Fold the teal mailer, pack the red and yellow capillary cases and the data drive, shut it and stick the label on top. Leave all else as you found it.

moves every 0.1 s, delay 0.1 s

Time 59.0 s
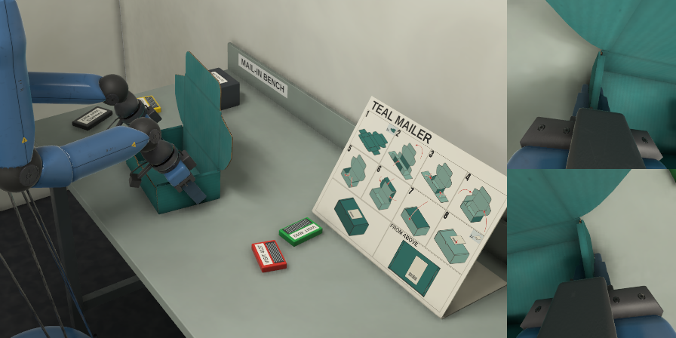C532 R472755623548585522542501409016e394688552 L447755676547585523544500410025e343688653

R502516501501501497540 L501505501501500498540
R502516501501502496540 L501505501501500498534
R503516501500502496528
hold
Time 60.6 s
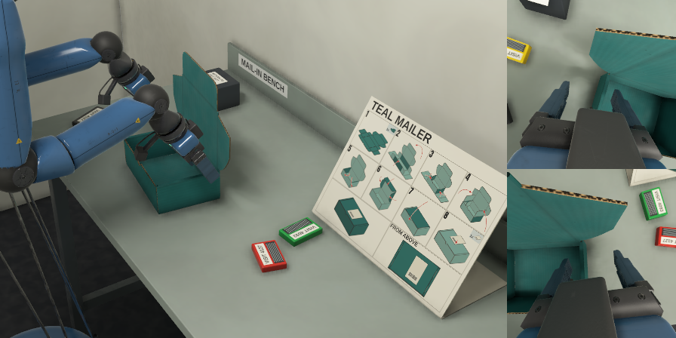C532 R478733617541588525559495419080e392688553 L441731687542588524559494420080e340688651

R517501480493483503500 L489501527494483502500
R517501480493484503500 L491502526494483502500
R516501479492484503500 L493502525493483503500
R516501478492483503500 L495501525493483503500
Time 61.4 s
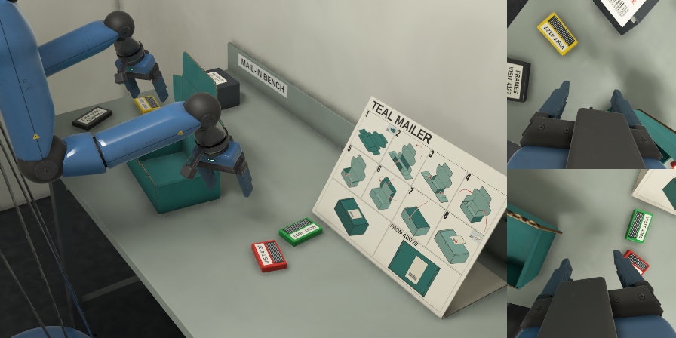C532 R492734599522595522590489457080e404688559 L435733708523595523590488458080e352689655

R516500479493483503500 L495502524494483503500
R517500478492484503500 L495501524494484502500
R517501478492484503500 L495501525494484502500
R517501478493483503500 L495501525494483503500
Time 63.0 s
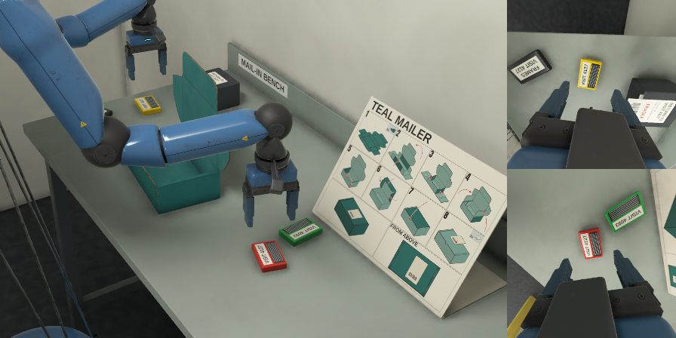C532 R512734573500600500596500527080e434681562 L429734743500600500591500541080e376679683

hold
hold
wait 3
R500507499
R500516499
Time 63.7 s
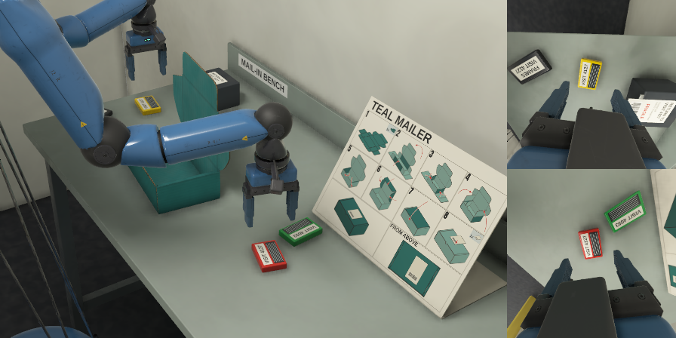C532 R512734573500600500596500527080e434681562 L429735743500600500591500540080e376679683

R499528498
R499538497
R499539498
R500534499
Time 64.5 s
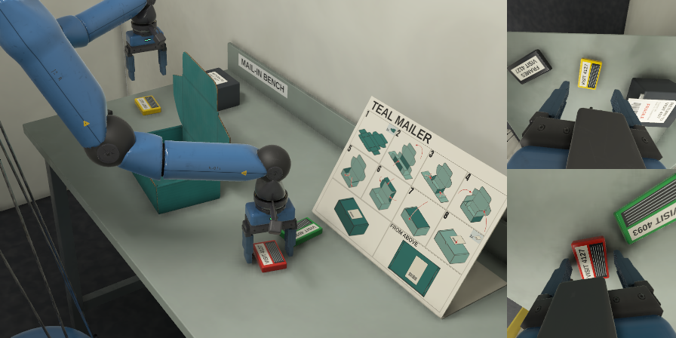C532 R512758572499600500596501527080e436680562 L429735743500600500591500540080e376679683

hold
hold
R500499500500499500467
hold
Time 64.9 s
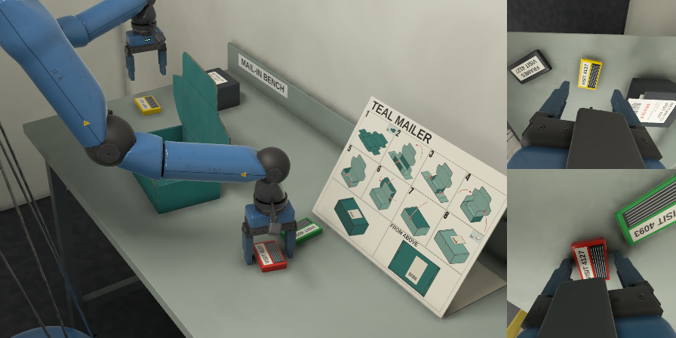C532 R512759572500600500596500528080e436680562 L429735743500600500591500540080e376679683

hold
hold
hold
hold
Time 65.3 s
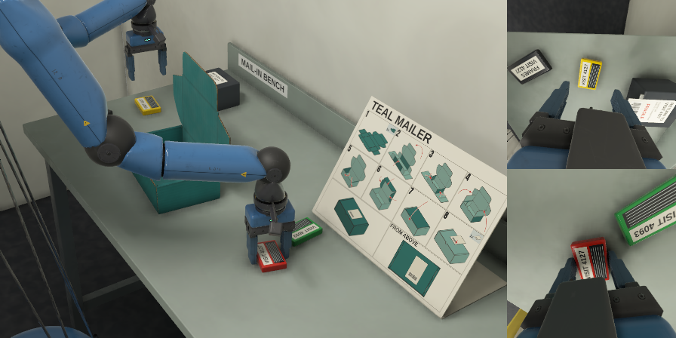C532 R512758572500600500596500528055e436680562 L429735743500600500591500540080e376679683

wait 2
R500499500
R500492500499500500490
R499481500
R499466500500500500500
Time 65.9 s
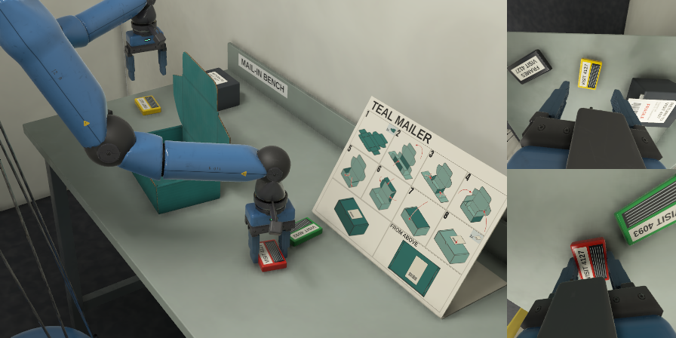C532 R512757572500600500596500528054e435680562 L429735743500600500591500540080e376679683

R498455501500501500500 L499499499
R491453507500505500500
R483458514501510500500
R473473522501514501500
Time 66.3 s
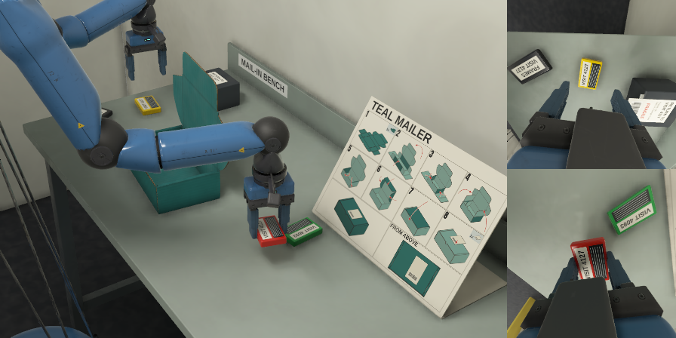C532 R511740573501600500597499525054e431682562 L429734743500600500591500540080e376679683

R467488528501517501500
R465496530501519500500
R465497530501519500500
R465497529501519500500
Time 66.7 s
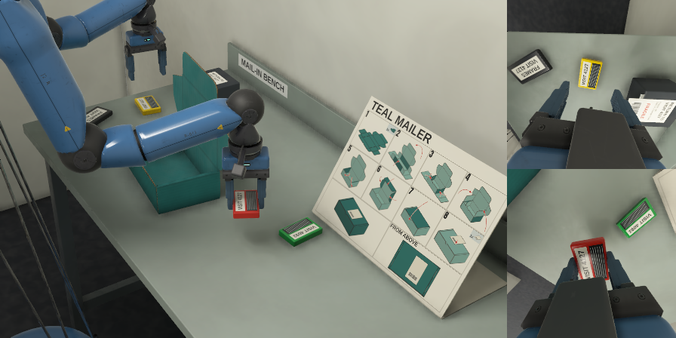C532 R498732585501600501600499500054e421685563 L429734743500600500591500540080e376679683

R465497529501519500500 L500500500
R465497529501519500500
R466497529501519500500
R470498530501518500500
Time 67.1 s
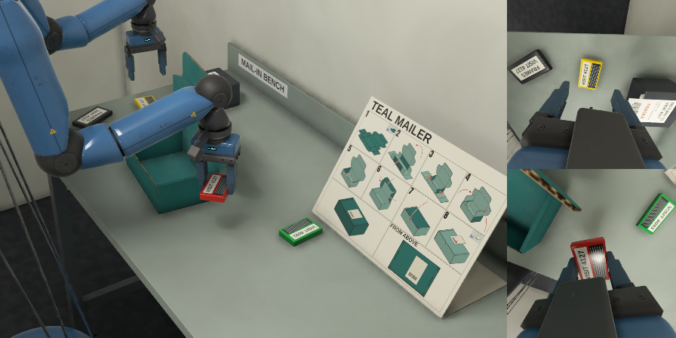C532 R481730599503600501595498468054e409688563 L429735743500600500591500540080e376679683

R474500530501518501500
R478502530501519501500
R483504531501519501500
R486505532500519501500
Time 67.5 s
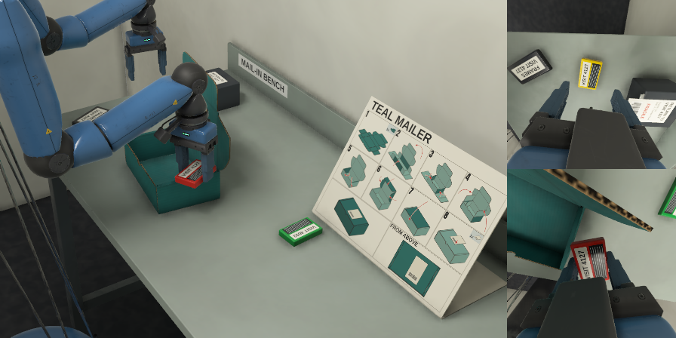C532 R471730611503600501584498446054e406688563 L429735743500600500591500540080e376679683

R486505532500519501500
R486505531500519501500
R487504531500519501500
R487504530501518501500
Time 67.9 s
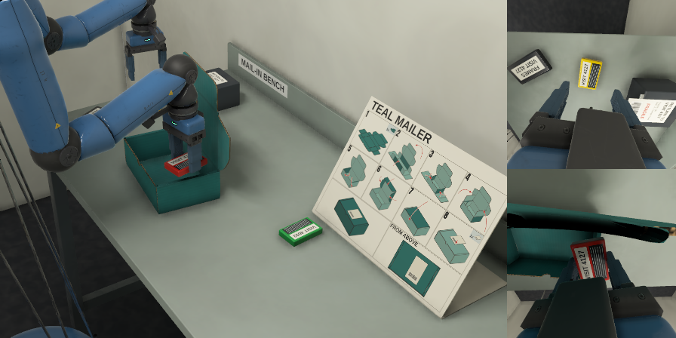C532 R465733625502600500565499424054e409687568 L429735743500600500591500540080e376679683

R488504529501517501500
R490503522500513501500
R494502514500508501500
R497501506501504501500
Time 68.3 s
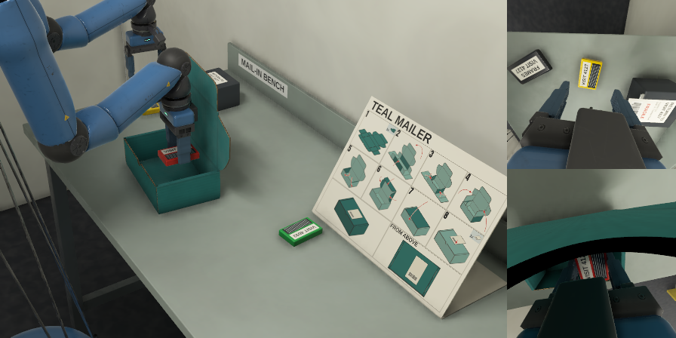C532 R459735637500600499543499410054e411686575 L429735743500600500591500540080e376679683

hold
hold
hold
R500506500
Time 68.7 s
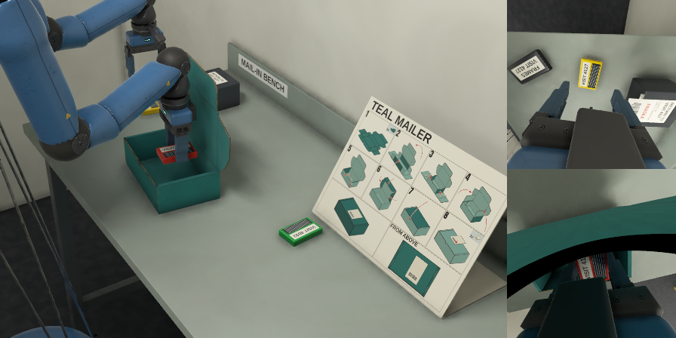C532 R459735638499600500541500409054e411686575 L429735743500600500591500540080e376679683

R500514500
R500526500
R500536500
R500539499
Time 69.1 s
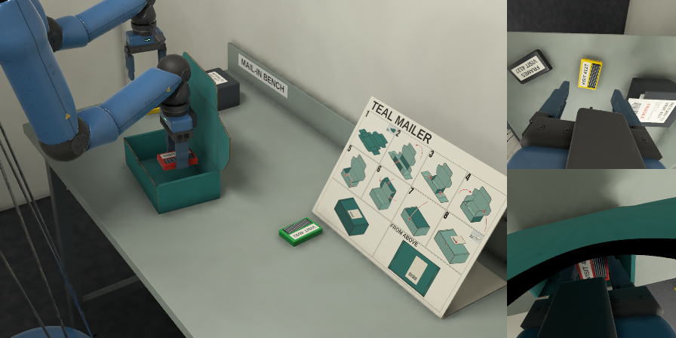C532 R459741638499600500541500409054e411686575 L429735743500600500591500540080e376679683

R500534500
R500524500
R499515500
R499507500
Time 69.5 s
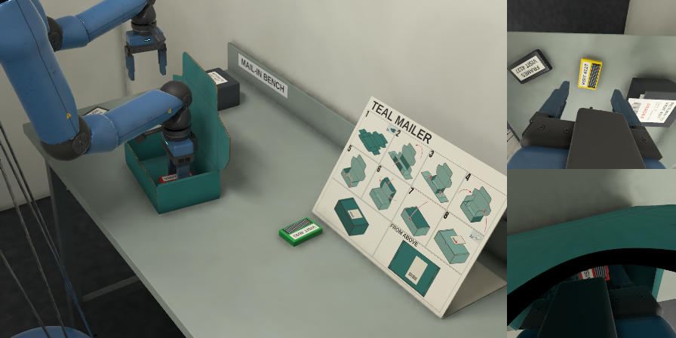C532 R459757638499600500541500409054e412686575 L429735743500600500591500540080e376679683

hold
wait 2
R500501499500500500526
hold
hold
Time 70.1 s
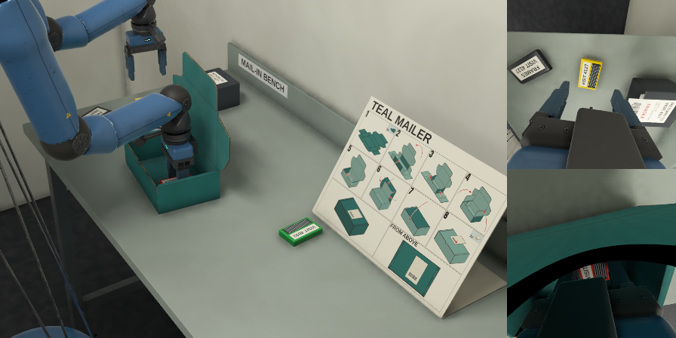C532 R459758638500600500541500409054e411686575 L429735743500600500591500540080e376679683

hold
hold
R500499500
R500495500 L499503500
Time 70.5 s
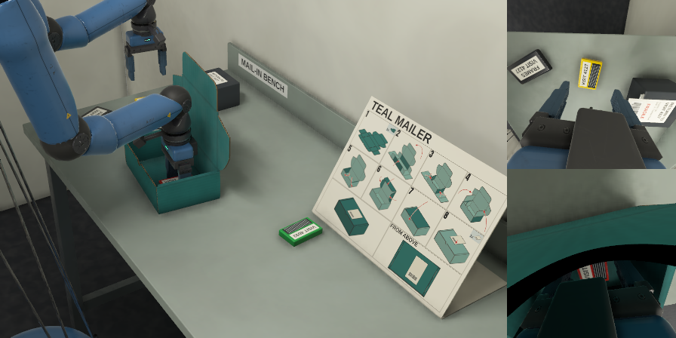C532 R459758638500600500541500409080e411686575 L429735743500600500591500540080e376679683

R500488500 L498510499
R500477500 L497521498
R500464500 L497533497
R502456496 L497538497
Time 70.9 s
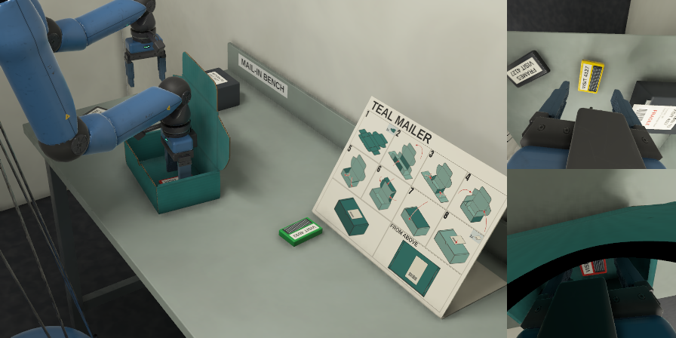C532 R459748638500600500541500409080e411686574 L428744742500600500591501540080e375680683

R505456489500500499500 L497536497
R510466477500500498500 L498529498
R516481463501500497500 L500521500
R520492455502500496500 L500512500
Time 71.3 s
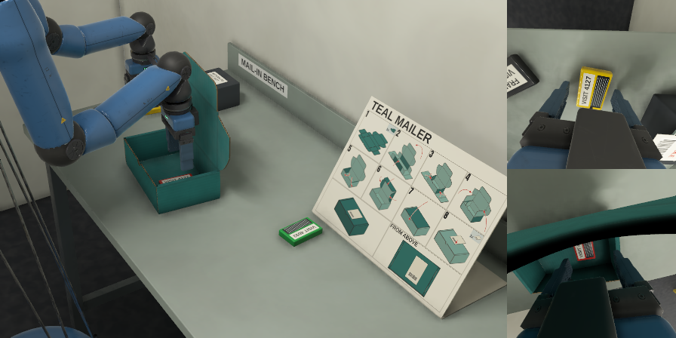C532 R462734631502600501541500409080e410687571 L427756742500600499591501540080e376680683

R521496452502500495500
R521497453501500495500
R520498456501500495500
R516498464501500496500 L500500500
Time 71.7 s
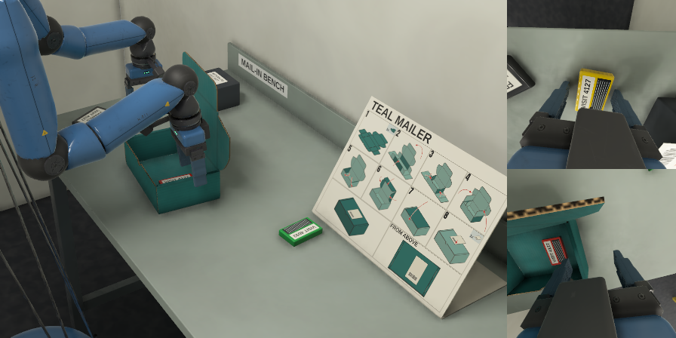C532 R471732611509599505541501409080e404688562 L427758741500600500591500540080e376679684

R512499474
R507500485500501498500
hold
R500500499
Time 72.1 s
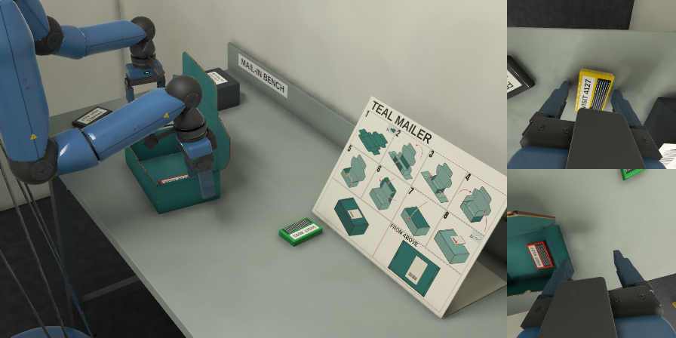C532 R475732601512599506541500409080e400689559 L427758742500600500591500540080e376679684

hold
hold
L500500500500500500467
hold
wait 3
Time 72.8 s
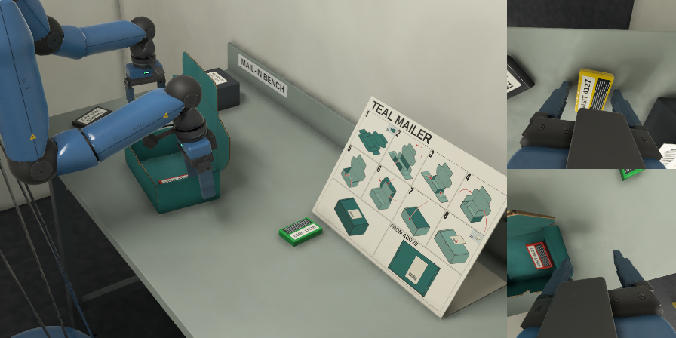C532 R476732601513599506540500409080e400689558 L427758742500600500591500540080e376679684

hold
hold
hold
L500495500
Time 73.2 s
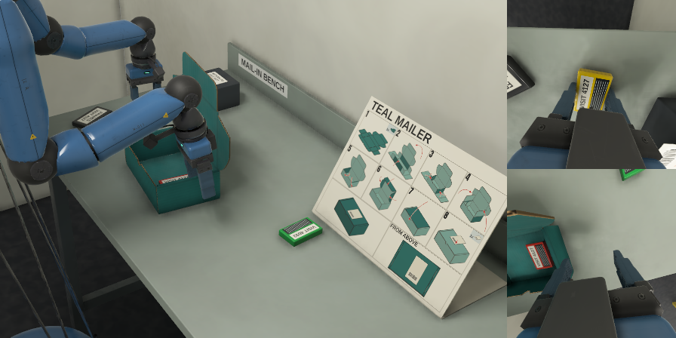C532 R476732601513599506540500409080e400689558 L427758742500600500591500540054e376679684

L500487500500500500490
L500474500
L499460499
L500453494500502500500
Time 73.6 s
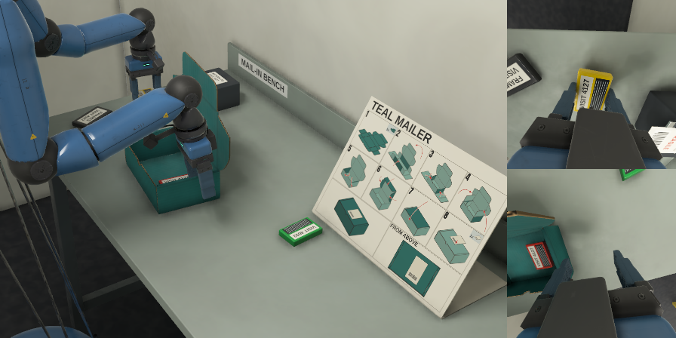C532 R476732601513599506540500409080e400689558 L427747742500600500591500540054e375680682

L502455486500507500500
L503467476500512500500
L504482468500516500500
L505494463499518501500
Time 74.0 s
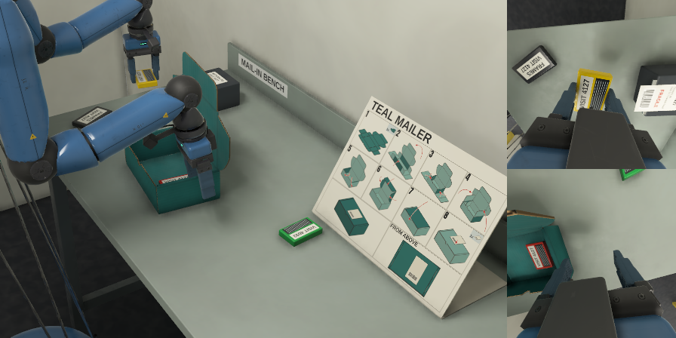C532 R475732601513599506540500409080e400689558 L428733734501600501596499528054e373682678

L505498463499519501500
L505498464499519500500
L505498463500519500500
L505498463500519500500
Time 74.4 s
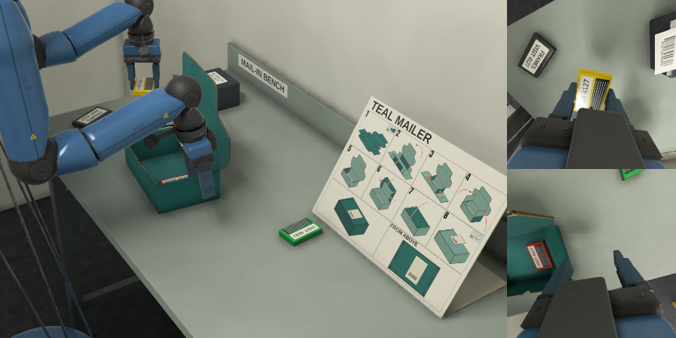C532 R476732601513599506540500409080e400689558 L431732718500600500600500500054e369685670

L505498463499519500500
L506498464499518500500
L506498464500518500500
L506498464500518500500
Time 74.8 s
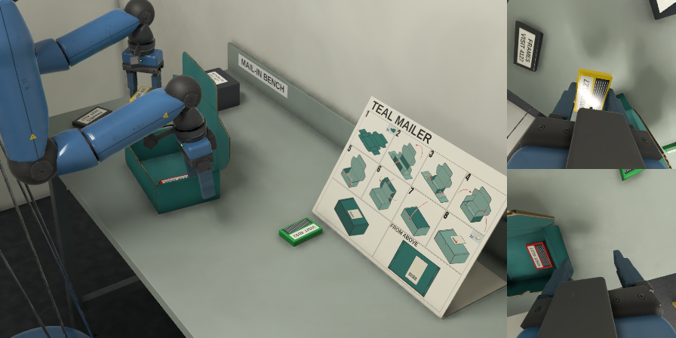C532 R476732601513599506540500409080e400689558 L433731700500600501595500468054e364687662

L507499464499519500500
L509500465499519500500
L512502466500518500500
L514503467500518500500
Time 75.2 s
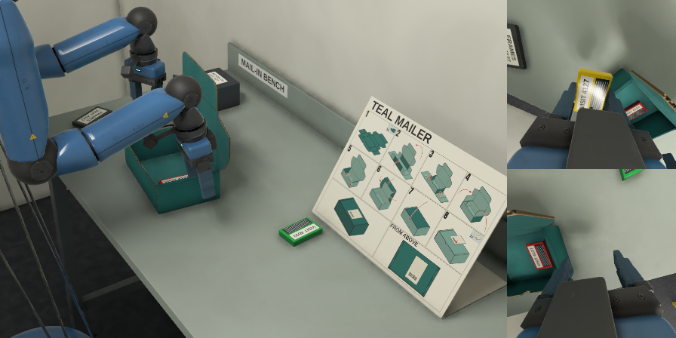C532 R475732601513599506540500409080e400689558 L437731686500600500584500445054e363687659

L515503467499519500500
L516504467499519499500
L516504467499518499500
L516504467500518500500
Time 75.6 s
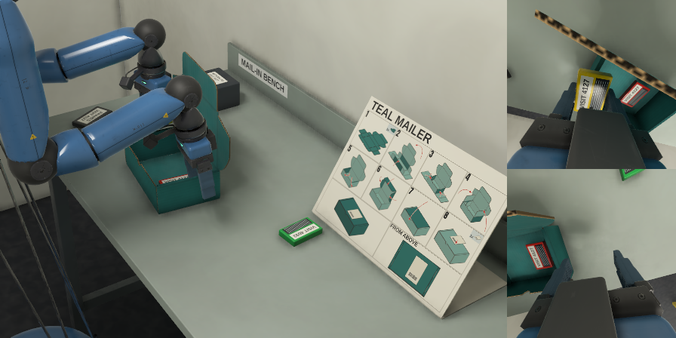C532 R476732601513599506540500409080e400689558 L443733671500600500565500424054e365687657

L515503468500518500500
L512502473500515500500
L509501481499511500500
L505501490499506500500
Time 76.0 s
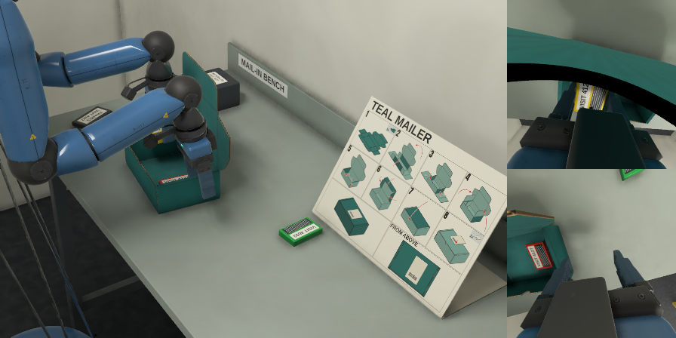C532 R476732601513599506540500409080e400689558 L450734658500600500543500410054e371686654

L502501497
hold
L500499500
hold
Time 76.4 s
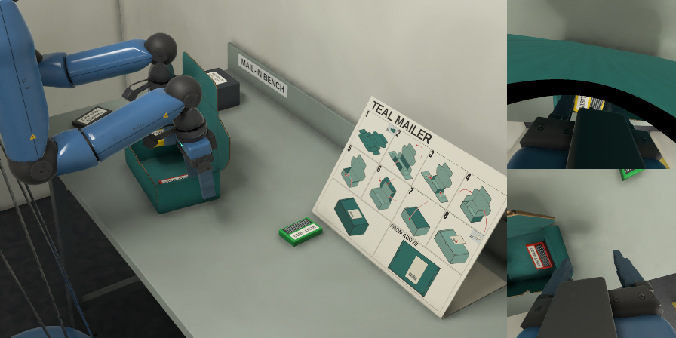C532 R476732601513599506540500409080e400689558 L450735657500600500541500409054e371686654

hold
L500506500
L500514500
L499526500
L499536500
